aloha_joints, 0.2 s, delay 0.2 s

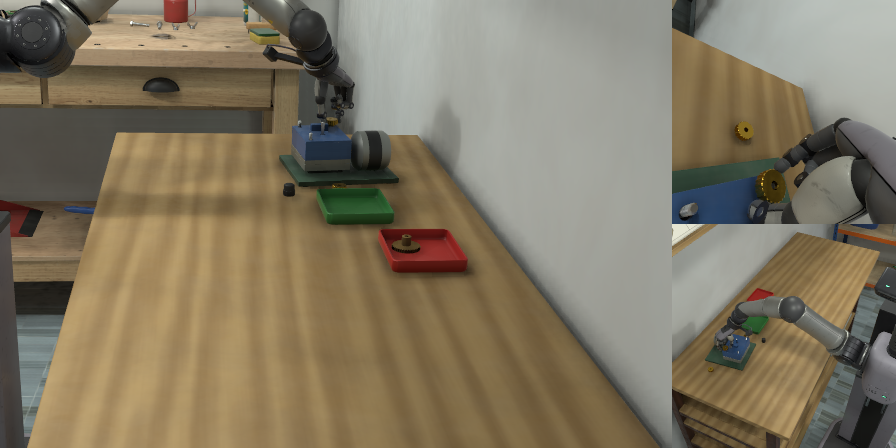R joints 152 38 -84 89 77 -48 -95, 208 -655 89, 0 0 -100, 79 -62 0, 17, tips 13 19 104, 13 61 106, 5 36 62, -8 34 55. Torso joints 714. Base. Camera -1633 -618 549, 94 -3 -34, -1 -100 4
[2.652, 0.663, -1.461, 1.548, 1.345, -0.836, -1.666, 0.22, 0.013, 0.019, 0.104, 0.013, 0.061, 0.106, 0.005, 0.036, 0.062, -0.008, 0.034, 0.055, 0.714, 0.000, 0.000, 0.000]

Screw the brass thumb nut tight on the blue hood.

[2.658, 1.023, -1.437, 0.892, 0.980, -1.519, -2.104, 0.22, 0.013, 0.018, 0.104, 0.013, 0.061, 0.106, 0.005, 0.036, 0.062, -0.008, 0.034, 0.056, 0.713, 0.000, 0.000, 0.000]
